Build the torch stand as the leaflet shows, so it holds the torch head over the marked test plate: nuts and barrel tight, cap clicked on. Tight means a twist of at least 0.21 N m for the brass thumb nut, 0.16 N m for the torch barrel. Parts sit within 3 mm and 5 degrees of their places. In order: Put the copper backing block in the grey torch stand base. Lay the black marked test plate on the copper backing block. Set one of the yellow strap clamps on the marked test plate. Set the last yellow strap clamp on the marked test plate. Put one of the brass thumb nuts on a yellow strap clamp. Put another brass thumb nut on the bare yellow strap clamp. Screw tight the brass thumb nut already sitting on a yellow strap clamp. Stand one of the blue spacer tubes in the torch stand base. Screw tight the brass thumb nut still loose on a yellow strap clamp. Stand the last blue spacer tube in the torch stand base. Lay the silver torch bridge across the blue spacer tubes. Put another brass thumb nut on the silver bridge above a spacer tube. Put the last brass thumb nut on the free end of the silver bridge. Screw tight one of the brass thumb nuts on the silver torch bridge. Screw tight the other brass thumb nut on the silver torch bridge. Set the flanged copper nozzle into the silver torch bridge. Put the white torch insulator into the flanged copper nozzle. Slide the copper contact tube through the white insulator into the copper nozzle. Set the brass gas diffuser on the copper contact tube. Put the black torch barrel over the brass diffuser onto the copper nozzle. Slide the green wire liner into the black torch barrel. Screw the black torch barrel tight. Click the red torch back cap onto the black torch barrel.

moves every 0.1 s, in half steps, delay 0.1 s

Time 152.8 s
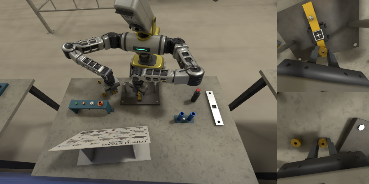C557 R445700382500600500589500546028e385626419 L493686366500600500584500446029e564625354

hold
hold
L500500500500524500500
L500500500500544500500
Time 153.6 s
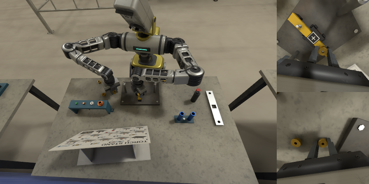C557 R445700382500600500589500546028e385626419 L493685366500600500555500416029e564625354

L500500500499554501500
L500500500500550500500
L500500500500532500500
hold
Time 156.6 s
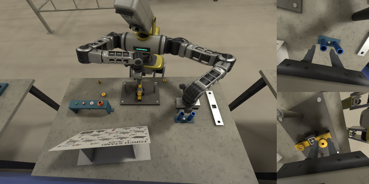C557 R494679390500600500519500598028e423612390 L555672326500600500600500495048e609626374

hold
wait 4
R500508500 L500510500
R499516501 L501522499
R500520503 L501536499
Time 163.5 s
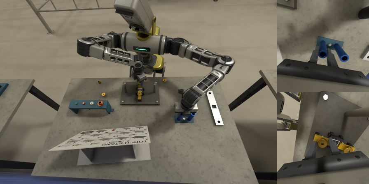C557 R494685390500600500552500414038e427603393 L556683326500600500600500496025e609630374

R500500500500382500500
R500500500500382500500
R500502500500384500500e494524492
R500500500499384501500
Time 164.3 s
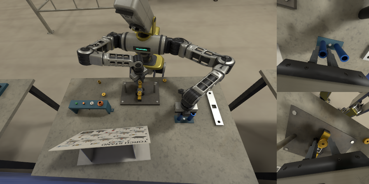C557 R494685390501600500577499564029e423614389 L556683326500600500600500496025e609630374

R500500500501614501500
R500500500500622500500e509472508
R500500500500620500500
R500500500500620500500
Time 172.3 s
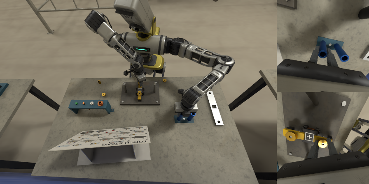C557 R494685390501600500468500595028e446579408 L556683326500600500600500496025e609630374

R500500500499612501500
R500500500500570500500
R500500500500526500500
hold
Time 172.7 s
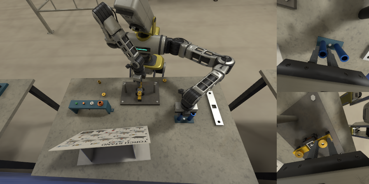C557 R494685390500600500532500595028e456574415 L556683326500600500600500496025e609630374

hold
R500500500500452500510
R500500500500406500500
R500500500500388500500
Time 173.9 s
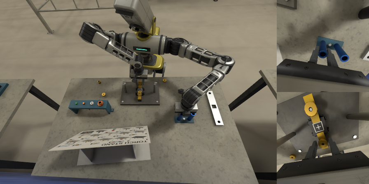C557 R494685390500600500400500500038e437588400 L556683326500600500600500496025e609630374

R500500500500388500500
R500500500500388500500
R500500500500388500500
R500500500500388500500
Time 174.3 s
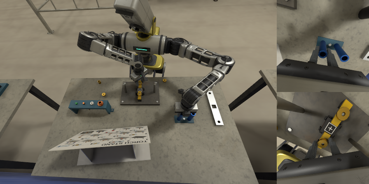C557 R494685390500600500433500426038e431596395 L556683326500600500600500496025e609630375

R500502500500388500500e487528488
R500502500500388500500
R500500500500388500500
R500500500500388500500e491526489
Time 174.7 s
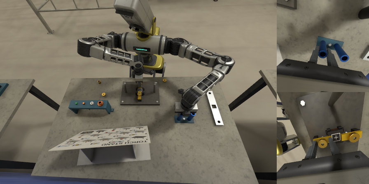C557 R494685390500600500509500400038e427603393 L556683326500600500600500496025e609630374

R500500500500388500500
R500500500500388500500
R499500501500386500500
R500500500500386500500e495520493
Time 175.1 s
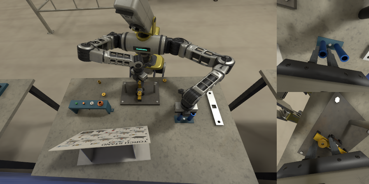C557 R494685390500600500580500440038e425609390 L556683326500600500600500496025e609630374

R500500500500388500500
R500500500500388500500
R500502500500404500462
R500500500499484501500e503498500
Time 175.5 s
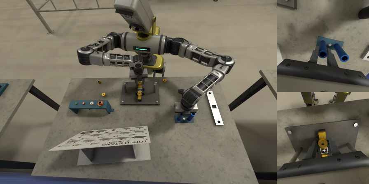C557 R494685390500600500598500518038e424614389 L556683326500600500600500496025e609630374

R500500500500570500500
R501500501500612500500
R500500500500620500500e507474507
R500500500500622500500
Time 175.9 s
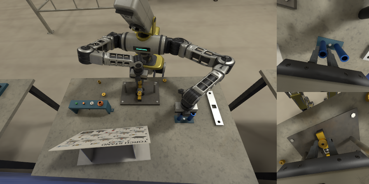C557 R494685390500600500598500481029e424612389 L556683326500600500600500496025e609630374

R500500500500622500500e509470511
R500500500500622500500
R500500500500622500500
R500500500500622500500e512470511
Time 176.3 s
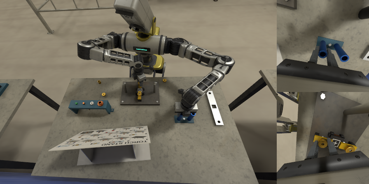C557 R494685390500600500536500407029e426606391 L556683326500600500600500496025e609630374

R500500500500622500500
R500500500500622500500
R500500500500622500500e518464516
R500500500500622500500
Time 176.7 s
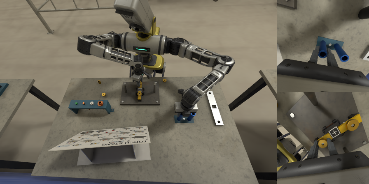C557 R494686390500600500449500414029e429600394 L556683326500600500600500496025e609630374

R501500499500622500500
R501500499500620500500
R501500499500620500500e528460525
R500500500500622500500
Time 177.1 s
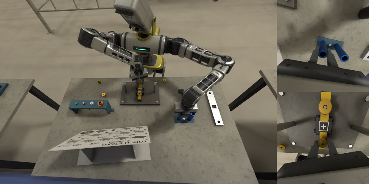C557 R494686390500600500401500486029e433593397 L556683326500600500600500496025e609630374

R500500500500622500500
R500500500500622500500
R500500500499622501500
R500500500499622501500
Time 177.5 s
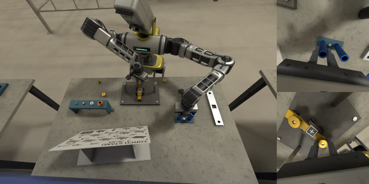C557 R494686390501600500428500569029e440584403 L556683326500600500600500496025e609630374

R500500500500620500500
R500500500500620500500
R500500500500612500500
R500500500500572500500
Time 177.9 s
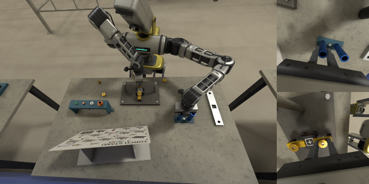C557 R494686390500600500509500600029e450577411 L556683326500600500600500496025e609630374

hold
R500500500500504500500
hold
R500500500500492500510
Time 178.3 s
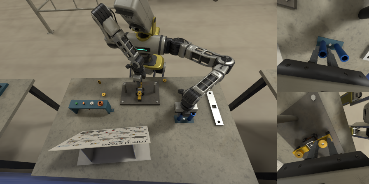C557 R494686390500600500530500595029e454575414 L556683326500600500600500496025e609630374

R500500500500452500509
R500500500500408500500
R500500500500386500500
R500500500500382500500
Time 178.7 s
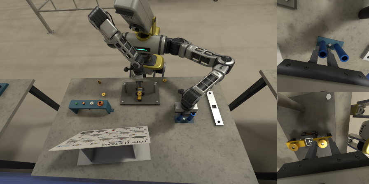C557 R494686390500600500496500600038e450577411 L556683326500600500600500496025e609630375

R500500500500382500500
R500500500500382500500
R500500500499382501500
R500500500499382501500
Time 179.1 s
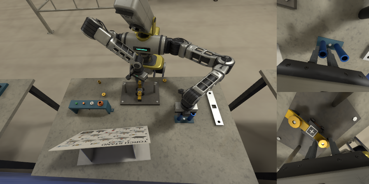C557 R494686390500600500420500560038e440584403 L556683326500600500600500496025e609630375

R500500500500382500500
R500500500500382500500
R500500500500382500500
R500500500500384500500
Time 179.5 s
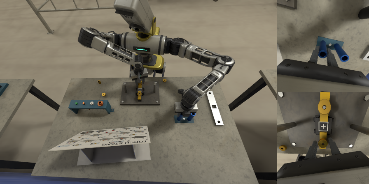C557 R494686390500600500406500467038e433592398 L556683326500600500600500496025e609630375

R500502500500384500500
R500502500500382500500e484530485
R500500500500382500500
R500500500500382500500
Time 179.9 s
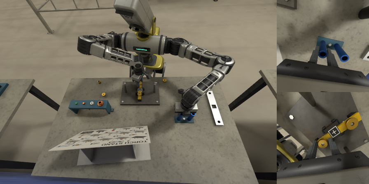C557 R494686390500600500464500407038e429600394 L556683326500600500600500496025e609630374

R500500500500382500500
R500500500500382500500e491526489
R500500500500382500500
R500500500500382500500
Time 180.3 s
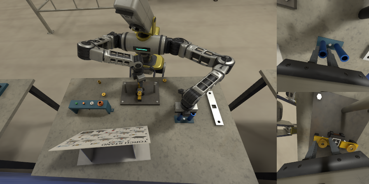C557 R494686390500600500549500413038e426607391 L556683326500600500600500496025e609630374

R500500500500382500500e493524493
R500500500500382500500
R500502500500382500500
R500500500499382501500e495522493
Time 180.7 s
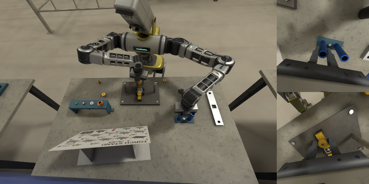C557 R494686390500600500598500481038e424612389 L556683326500600500600500496025e609630374

R500500500499382501500
R501500501500396500462e498514496
R500500500500476500500
R500500500500564500500
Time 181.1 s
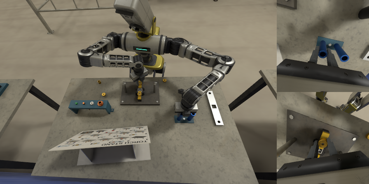C557 R494686390500600500586500551028e423617388 L556683326500600500600500496025e609630374

R500500500500608500500
R500500500500616500500e507474507
R500500500500616500500
R500500500500616500500
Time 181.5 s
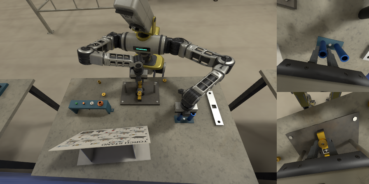C557 R494686390500600500598500480028e424613389 L556683326500600500600500496025e609630374

R500500500500616500500e507476507
R500500500500616500500
R500500500500616500500
R500500500500616500500e509472511
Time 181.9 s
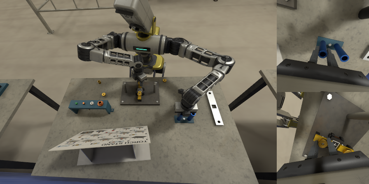C557 R494686390500600500549500413028e426608390 L556683326500600500600500496025e609630374

R500500500500616500500
R500500500500614500500
R501500499500614500500e515468513
R501500499500616500500
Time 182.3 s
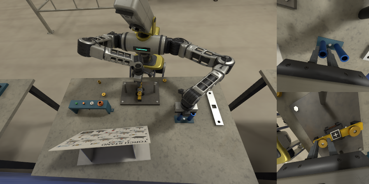C557 R494686390500600500477500403028e428603392 L556683326500600500600500496025e609630374

R501500499500616500500
R501500499500616500500
R501500499500616500500e522462520
R501500499499616499500
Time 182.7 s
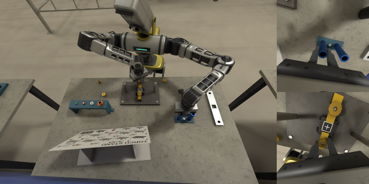C557 R494686390500600501412500453028e431596396 L556683326500600500600500496025e609630374

R501500499500616500500
R500500500500616500500
R500500500500616500500
R501500501500608500500
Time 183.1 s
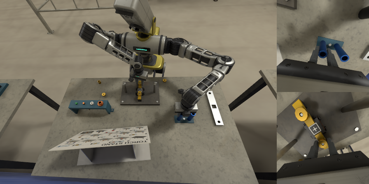C557 R494686390500600500411500545029e437588400 L556683326500600500600500496025e609630374

R500500500500570500500
hold
R500500500500506500500
hold
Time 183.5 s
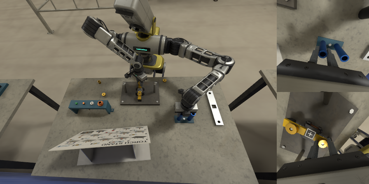C557 R494686390500600500436500577029e441583404 L556683326500600500600500496025e609630374

hold
R500500500500522500500
R500500500500544500500
R500500500500554500500
R500500500500554500500
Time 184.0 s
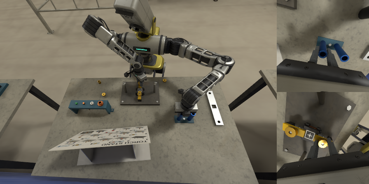C557 R494686390500600500444500583029e443582405 L556683326500600500600500496025e609630374

R500500500500554500500
R500500500500554500500
R500500500500554500500
R500500500500550500500
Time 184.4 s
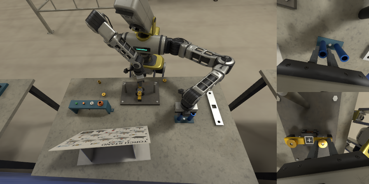C557 R494686390500600500481500598029e448579409 L556683326500600500600500496025e609630374

R500500500500532500500
hold
hold
hold
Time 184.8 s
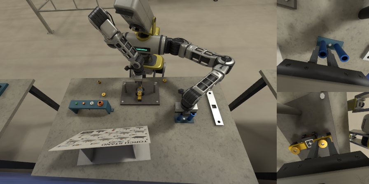C557 R494686390500600500510500600029e451577411 L556683326500600500600500496025e609630374

hold
R500500500500512500500
R500500500500524500500
R500500500500528500500
R500500500500526500500e516492512
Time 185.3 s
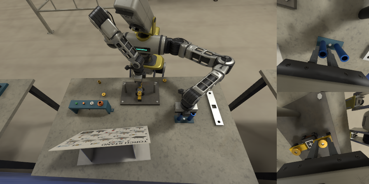C557 R494686390500600500518500598028e452577412 L556683326500600500600500496025e609630374

R500500500500518500500
R500500500500500500500
hold
hold
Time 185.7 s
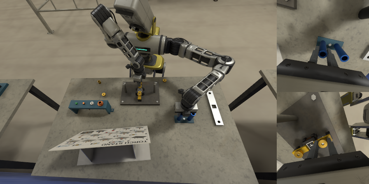C557 R494686390500600500528500596028e454576413 L556683326500600500600500496025e609630374

hold
hold
R500500500500498500510
hold
hold
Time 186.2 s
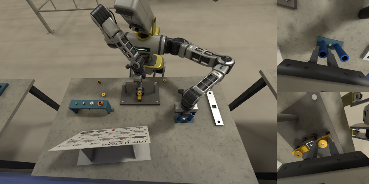C557 R494686390500600500527500596038e454576413 L556683326500600500600500496025e609630374

R500490500500492500500 L500488500
R500476500500480500500 L500472500
R487450499500464500500 L499440501
R469424499500448500512 L496410502500502500500
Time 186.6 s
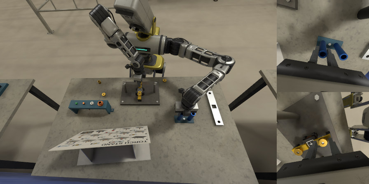C557 R494684390500600500520500598038e451575413 L556680326500600500600500496025e609629375

R442414499500456500500 L478394513500506500500
R416420498 L456396525500514500500
R396432496500502500500e388504564 L433416540501522499500e463456481
R389440498500514500500e377528554 L412440551501530499500
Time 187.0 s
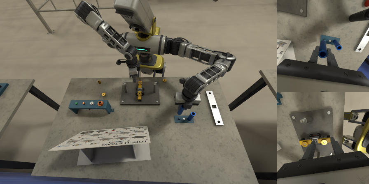C557 R483667390500600500493500600050e430573422 L551660328499600500600501490025e606622373

R385452497501518501500e367556542 L400458559500534500500
R379466495501522501500e374572540 L398466562500534500500
R375484494500522503500e389580544 L398470562500534500500
R374500495500522503500e404586546 L395476562501534501500
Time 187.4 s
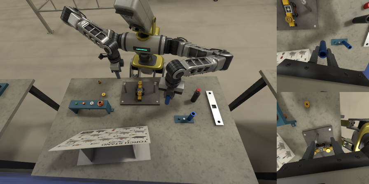C557 R459656389501600500504500600050e403584433 L531649341500600500595500467025e595614368

R375520496501522501500e418588548 L395484562501536501500
R379538495501522501500e430594543 L395490562500536500500
R384550496500522503500e443590546 L392494562500536500500
R388558497500522503500e455590545 L392496562501536501500
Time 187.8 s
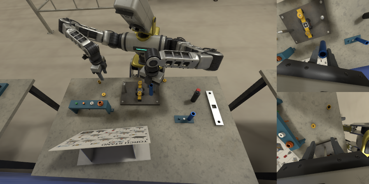C557 R432659388501600500519500598050e385603443 L509645354500600500583499444025e578608362

R401570498500518503500e466586539 L393498563501536501500
R418584497501516501500e476576530 L395502562500534503500
R445580496500510500500 L398506562499534501500
R473562497499504501500 L400508559500534500500
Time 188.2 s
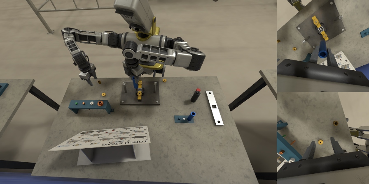C557 R411674388501600500532499595050e377621451 L486645368500600500565500424025e556604361

R493536499 L419508549500528500500
L445506532500518503500
R500502500 L471502517500510503500
L489500506
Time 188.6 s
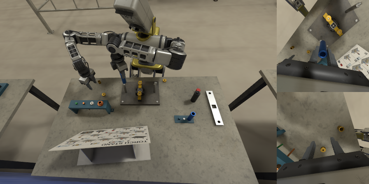C557 R408683388500600500533500594050e376625453 L469647378500600500548500413025e538604364

hold
hold
hold
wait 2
L500510500
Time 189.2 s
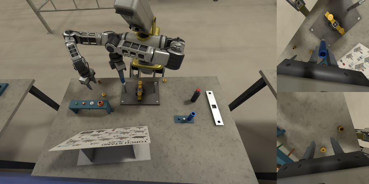C557 R408683388500600500533500594050e376625453 L467647379500600500547500412025e537605364

L501520501
L501530501
L500536500
L500538500
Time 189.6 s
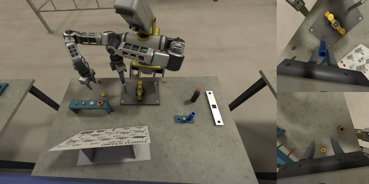C557 R408683388500600500533500594050e376625453 L468651379500600500547500412025e537606363

L500542500e500512494
L500560500
L500580500
L500588500
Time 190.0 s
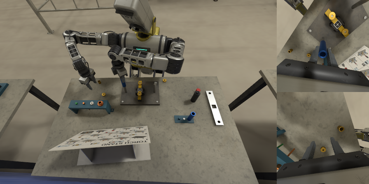C557 R408682388500600500533500594050e376625453 L468661379500600500547500412025e537610361

L500582500
L500558500
L500534500
L500514500
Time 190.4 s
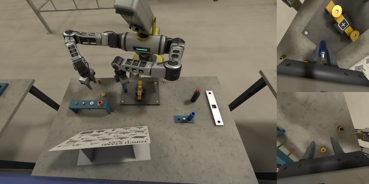C557 R408683388500600500533500594050e376625453 L468677379500600500547500412025e537619359

L500504500
hold
hold
L500500500500500500510
hold
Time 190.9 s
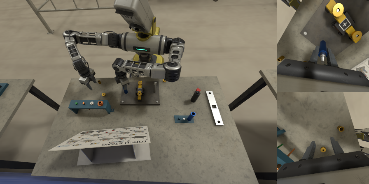C557 R408683388500600500533500594050e376625453 L468679379500600500547500412025e537620358

hold
hold
L500490500
L500472500
L504446498500498500500
